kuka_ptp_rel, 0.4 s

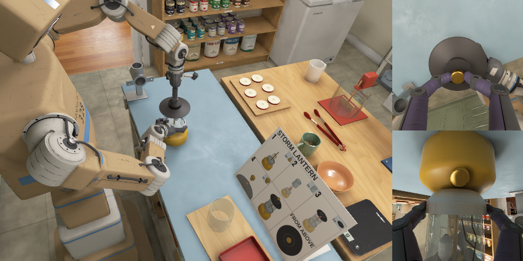R joints 46 4 -96 69 7 -30 -28, 467 97 89, 62 58 -53, -69 73 0, 93, tips 0 -57 146, 0 53 146. L joints 109 -7 -131 63 -57 36 -132, 471 99 241, 0 -1 -100, -43 -90 0, 18, tips 0 17 144, 0 -17 145. Torso joints 694. Base. Camera 100 -731 1059, 34 58 -74, 90 -43 8

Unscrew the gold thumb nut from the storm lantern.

R: PTP_REL {A1 0.01, A2 -0.01, A3 0.01, A4 -0.05, A5 -0.03, A6 0.04, A7 0.02}
R: GRIP(78.5)
L: PTP_REL {A1 -4.98, A2 0.91, A3 10.70, A4 -6.41, A5 -12.46, A6 -6.94, A7 40.61}
L: GRIP(2.7)
